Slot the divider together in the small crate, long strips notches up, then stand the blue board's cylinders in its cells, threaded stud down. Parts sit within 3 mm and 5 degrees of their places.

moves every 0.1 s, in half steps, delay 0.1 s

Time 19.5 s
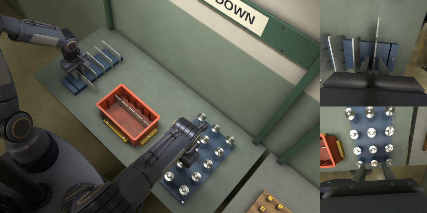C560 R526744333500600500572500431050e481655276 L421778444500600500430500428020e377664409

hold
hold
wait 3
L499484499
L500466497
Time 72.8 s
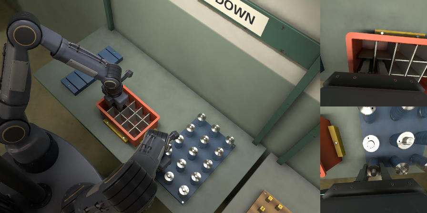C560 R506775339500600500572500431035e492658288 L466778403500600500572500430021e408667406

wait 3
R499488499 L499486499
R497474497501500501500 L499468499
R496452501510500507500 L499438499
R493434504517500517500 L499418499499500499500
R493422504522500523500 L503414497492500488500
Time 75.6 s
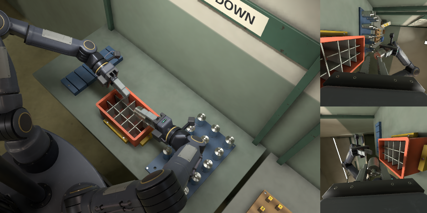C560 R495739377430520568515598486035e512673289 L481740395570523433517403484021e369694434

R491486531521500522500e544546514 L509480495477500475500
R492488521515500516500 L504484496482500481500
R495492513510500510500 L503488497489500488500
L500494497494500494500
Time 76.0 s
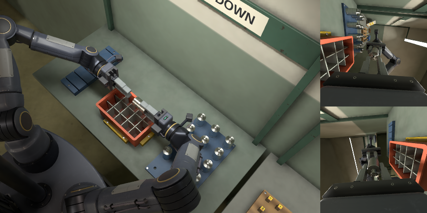C560 R494737383428503569502600498035e518679291 L482737395572503431502400497021e368705439

R497498500501500501500
hold
hold
R499498499 L505500487
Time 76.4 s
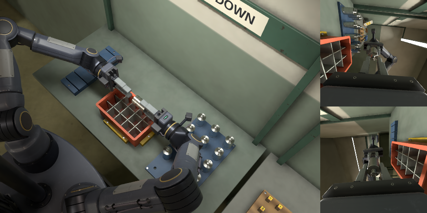C560 R493737384428500569500600500035e519680291 L482737395572500431500400500021e368707440

L512500478
L516498474
L516498479
L512498486
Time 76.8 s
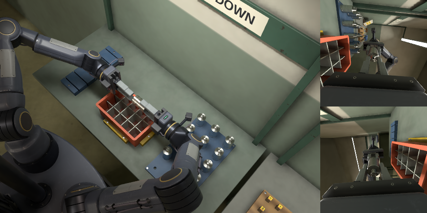C560 R493737384428500569500600500035e519680291 L486737391572500431500400500021e371708441

L507498490
hold
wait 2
L502500496
L503500494
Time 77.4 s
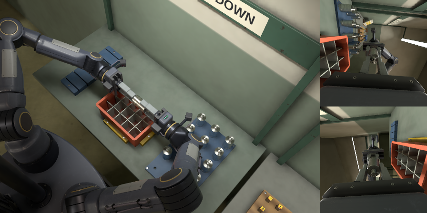C560 R493737384428500569500600500035e519680291 L487737390572500431500400500021e372709441

hold
hold
hold
L499498496500500500479
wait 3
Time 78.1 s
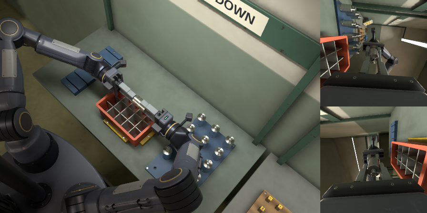C560 R494737384428500569500600500035e519680291 L487737389572500431500400500021e372709441

hold
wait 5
R497500500500500500515
hold
hold
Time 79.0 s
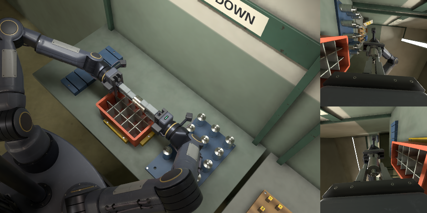C560 R494737384428500569500600500035e519680291 L487737389572500431500400500008e372709441

hold
hold
L500498497
R503498494 L494498503
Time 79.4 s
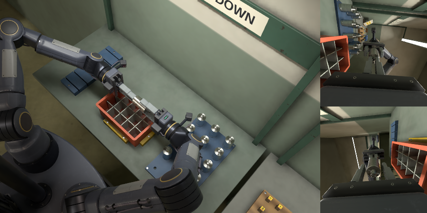C560 R493737384428500569500600500050e519680291 L487737389572500431500400500008e372709441

R513498485 L484498512501500501500
R523504472494500494500 L480500519507500507500
R532512461488500487500 L484504518515500516500
R531516463481500480500 L488506514521502522500
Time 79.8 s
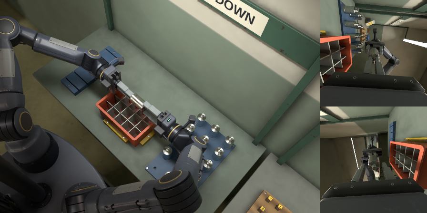C560 R498738379428506569504600496050e518678289 L484737392572508431506400495008e370702438

R523522469475500474500 L490508515526500525500
R513524476474500470500 L488508517529500528500
R512524478474500470500 L488508517528500529500
R513524476472500471500 L487506518528500529500
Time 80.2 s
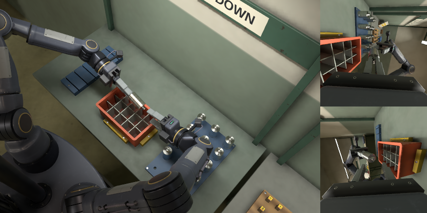C560 R502743374432532566523595478050e510671287 L482739396567534435525406476008e373684429

R515524475472500471500 L488508520526500528500
R515524475471500470500 L487508518526500528500
R515524475471500470500 L487508518526500528500
R515522475471500470500 L485506519529500528500
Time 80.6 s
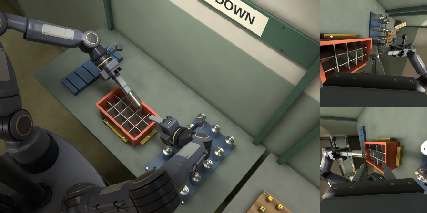C560 R505747369440554558539584462050e505666287 L480741399559556442540417461008e376675421

R515522475472500471500 L485506519529500528500
R516522474472500471500 L484504521528500529500
R516522474472500471500 L484504521526500528500
R516520474472500471500 L484504521526500528500
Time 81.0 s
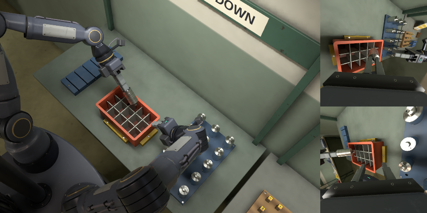C560 R509753364455578543556562446050e497661287 L477743404544579458557439445008e381666411

R516520474472500471500 L484504521526500528500
R518518472471500470500 L484504521528500529500
R519518474471500470500 L484502521529500528500
R518516472472500471500 L484502521528500526500
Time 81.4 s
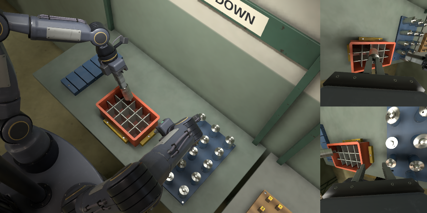C560 R513757358473593526567537436050e493659288 L474744409526593475567464435008e387663407

R518518472472500471500 L484502521526500528500
R518516472472500471500 L484504521526500528500
R515516475474500472500 L485508519525500526500
R512512478479500478500 L488512514519500520500
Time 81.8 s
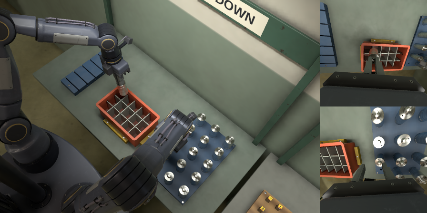C560 R517761353492599507571511431050e491658292 L471745414507599493571490431008e393662404

R507506485485500484500 L490520507514500514500
R504502490492500491500 L494518503510500507500
R502500496
hold
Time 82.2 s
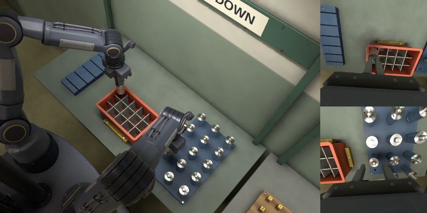C560 R518762351500600500572500430050e490657293 L470749415500600501572500430008e397663404

hold
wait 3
R499510496 L497508497
R500526494 L497520497499500501500
R499546496 L497532497
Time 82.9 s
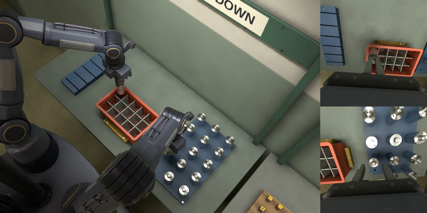C560 R518762351500600500572500431050e490657294 L470749415500600500572500430008e397663404

R499556499 L499538499
R499550499 L497544500
R499534499 L496546498
R499516499 L497544497e514514517
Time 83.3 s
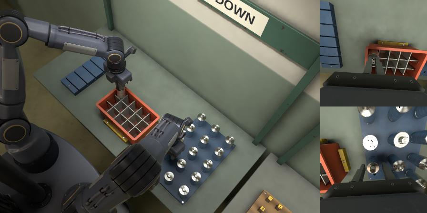C560 R518774350500600500572500431050e495660300 L470759415499600500572500430008e401665406

L499540499
R499500499 L499530499
L499516499
L499506499
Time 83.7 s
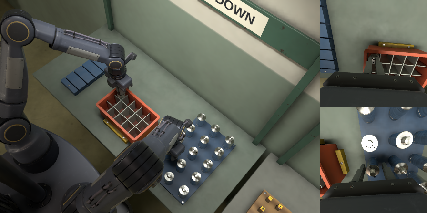C560 R518775350500600500572500431050e495660300 L470766414500600500572500430008e403667408

hold
hold
hold
R499498499500500500460 L497500500500500500510
R499498499500500500460 L497500500501500499505
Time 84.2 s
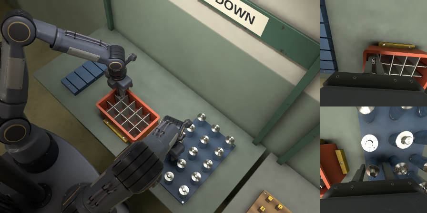C560 R518775350500600500572500431050e495660300 L470767414499600500572500430008e403667409

R497498500500500500460
R497498500500500500460
R499498499500500500490
R499498499500500500490
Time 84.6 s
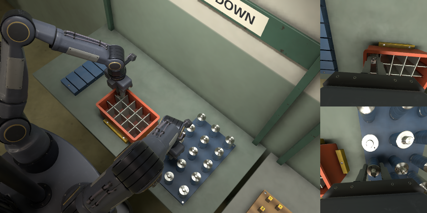C560 R518775350499600500572501431035e495660300 L470766414500600500572500430013e403667408

R499498499500500500490
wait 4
R499486499 L499488499
R499468499504500502500 L499474499497500497500
R496444501511500509500 L502456496490500490500
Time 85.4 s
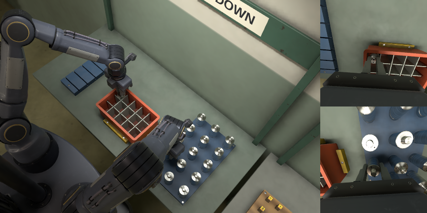C560 R518772350499600501572502431035e494660298 L470764414501600500572499430013e402666408

R493428504518498519500 L503450492482500481508
R493416507525498526500 L509460486475500474500
R490414510528500529500 L512474483472500471500
R485426517528500529500 L513480479472500471500
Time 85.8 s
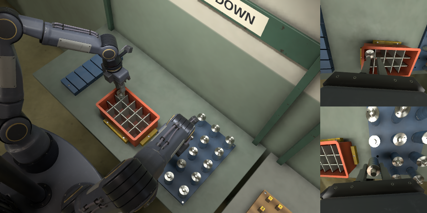C560 R517759352485598515571521433035e491658290 L471757412514598486570480432021e395665408

R480450522526500528500 L513480479472500471500
R475468529528500529500 L512482478472500471500
R472480535528500529500 L512482478472500471500
R471486536528500529500 L513482479472500471500
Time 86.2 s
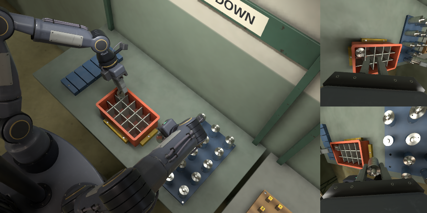C560 R513749357466588533564547439035e490658284 L474753408533589468564454438021e386667412

R471486536528500529500 L512482480471500472500
R471484536528500529500 L510480479472500471500
R472484535528500529500 L510478479472500471500
R472484532528500529500 L510480479472500471500e468544542
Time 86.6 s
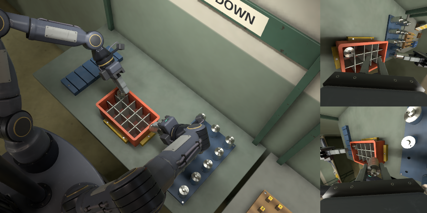C560 R507746365450572548552570451035e495660285 L477749404550572452552431450021e380671417

R472484532528500529500 L512480480472500471500
R472482535528500529500 L510478482471500470500
R474482533526500528500 L509476480472500471500
R472482532528500529500 L509476480472500471500
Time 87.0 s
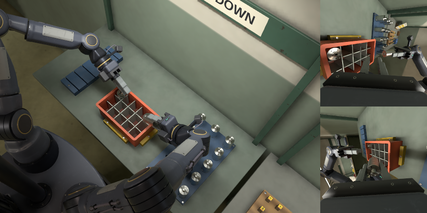C560 R502743373436546561534589468035e504666288 L480745400564547439534412468021e372683428

R474482530528500529500 L509476480472500471500
R474480530528500529500 L508476482471500470500
R475480532528500529500 L506476483472500471500
R475482529526500528500 L506478483474500472500
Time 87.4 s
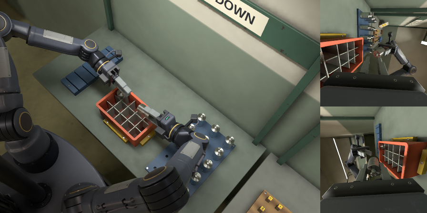C560 R497739379429520568515598486035e512672290 L482740397571520432514402486021e368698436

R480484525523500525500 L506480486477500475500
R485488517518500519500 L504486490482500481500
R490490510511500512500 L502490493489500488500
R494494506506500506500 L500494494494500494500
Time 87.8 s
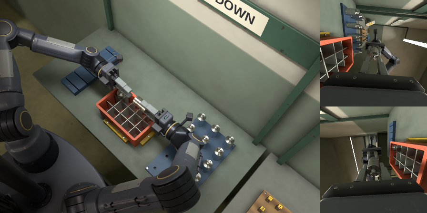C560 R494737384428501569501600499035e518679293 L483737395572501431501400499021e366711441

R497496500
hold
hold
hold
L507500490
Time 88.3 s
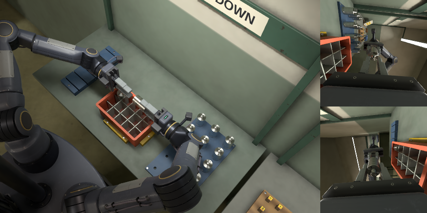C560 R493737384428500569500600500035e519679293 L483737394572500431500400500021e366712441

L516500482
L519498476
L516498479
L512498486
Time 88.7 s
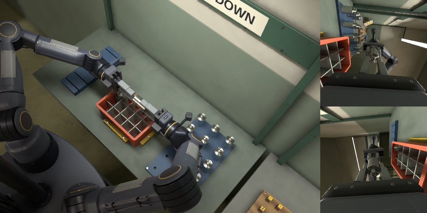C560 R493737384428500569500600500035e519679293 L487737391572500431500400500021e370713442

L507500490
L503500494
hold
L500498497
L500498497500500500479
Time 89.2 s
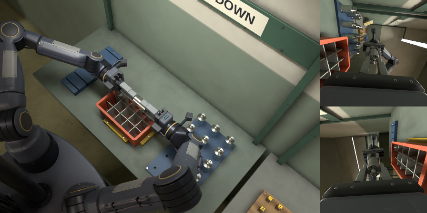C560 R494737384428500569500600500035e519679293 L488737390572500431500400500021e371714442

hold
hold
hold
hold
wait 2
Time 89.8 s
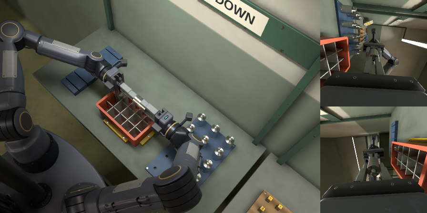C560 R494737384428500569500600500035e519679293 L488737390572500431500400500008e371714442

hold
R494498500500500500515
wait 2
R497498500
hold
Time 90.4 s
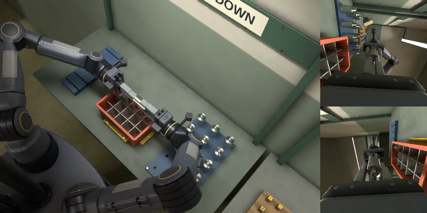C560 R493737384428500569500600500050e519679293 L488737390572500431500400500008e371714442

R499500499
R503500494 L491498503
R513500485 L483498511501500501500
R526504475496500496500 L478500515507500507500
